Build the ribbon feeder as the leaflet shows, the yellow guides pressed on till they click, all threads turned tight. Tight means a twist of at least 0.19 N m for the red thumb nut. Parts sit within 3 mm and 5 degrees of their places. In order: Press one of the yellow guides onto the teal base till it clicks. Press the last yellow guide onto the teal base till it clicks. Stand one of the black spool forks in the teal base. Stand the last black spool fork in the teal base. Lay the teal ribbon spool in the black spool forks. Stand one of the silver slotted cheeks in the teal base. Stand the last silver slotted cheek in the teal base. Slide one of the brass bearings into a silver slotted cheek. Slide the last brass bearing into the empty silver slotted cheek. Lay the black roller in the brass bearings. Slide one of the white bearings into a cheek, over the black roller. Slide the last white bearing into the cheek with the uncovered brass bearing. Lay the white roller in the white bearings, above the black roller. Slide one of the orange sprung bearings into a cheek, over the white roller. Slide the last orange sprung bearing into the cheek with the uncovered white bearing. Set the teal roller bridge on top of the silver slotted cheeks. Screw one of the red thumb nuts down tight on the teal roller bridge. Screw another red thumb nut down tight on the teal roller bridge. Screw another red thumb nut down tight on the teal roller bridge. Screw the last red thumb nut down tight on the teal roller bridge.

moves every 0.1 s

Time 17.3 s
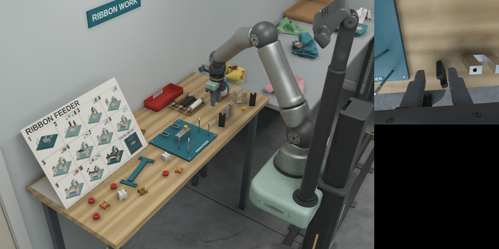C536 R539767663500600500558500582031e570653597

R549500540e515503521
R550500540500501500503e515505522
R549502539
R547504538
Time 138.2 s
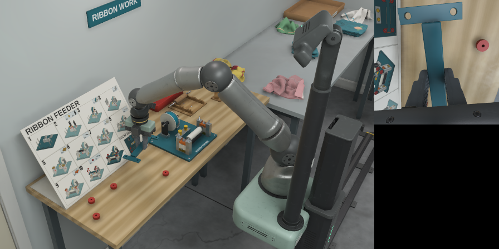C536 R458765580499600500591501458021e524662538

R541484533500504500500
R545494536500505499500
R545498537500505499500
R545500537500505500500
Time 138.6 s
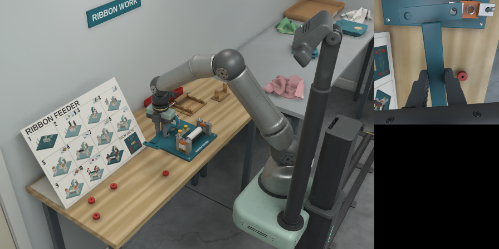C536 R476762594500600500588500452021e534655544

R546500537500505500500
R546499537500505500500
R546500537500505500500
R545500537500505499500
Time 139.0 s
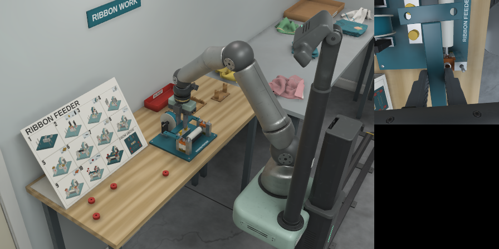C536 R500763612499600500583500445021e542651551

R542502535500504499500
R529510524500503500500
R515518511500502500500
R505514504
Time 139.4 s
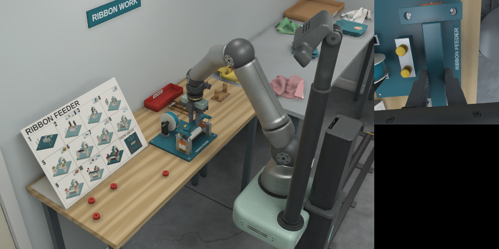C536 R511768620500600500581500442021e543652558

hold
hold
hold
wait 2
R500502500
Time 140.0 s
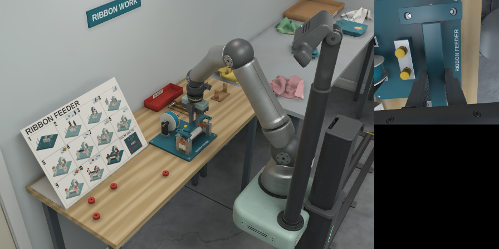C536 R511768621500600500581500442021e543652558

R500504500
R500505500
R500507500
R500510500
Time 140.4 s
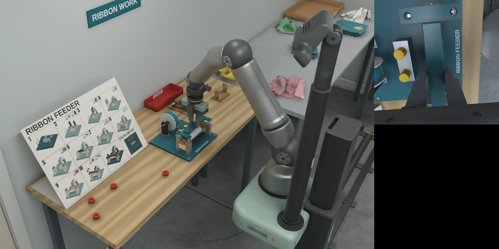C536 R511771621500600500581500442021e542653559

R500511500
R500509500
R500506499
hold
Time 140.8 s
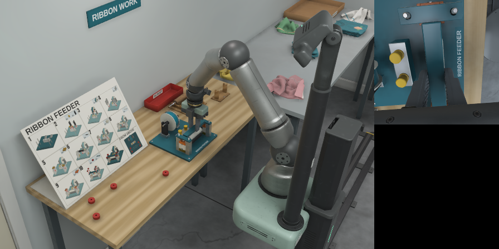C536 R511775620500600500581500442021e540655561

R500500500
hold
hold
R500500500500500500511
hold
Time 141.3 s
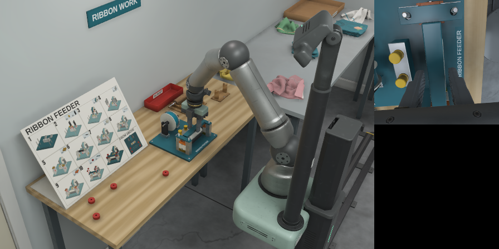C536 R511775620500600500581500442032e540655561

hold
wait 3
R500486500
R497474497500498500500
R484476484500490500500
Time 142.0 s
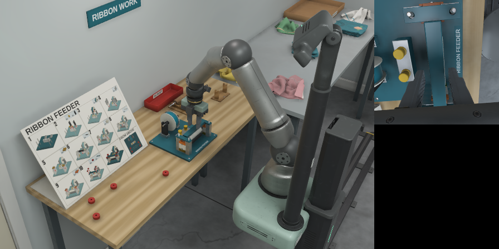C536 R510769620500600500582500443032e542653558

R469485471500481500500
R460496463500476500500
R458505460500474500500e487504485
R456509460500474500500
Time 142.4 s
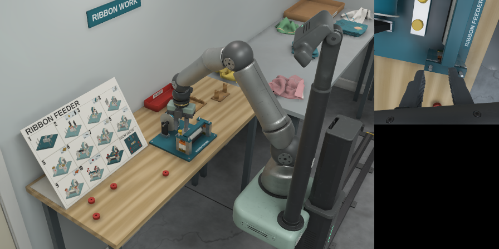C536 R496766607500600500595500469032e540652551

R456509459500473500503
R457508460500473500500
R456508459500474500500
R456509459500474500500
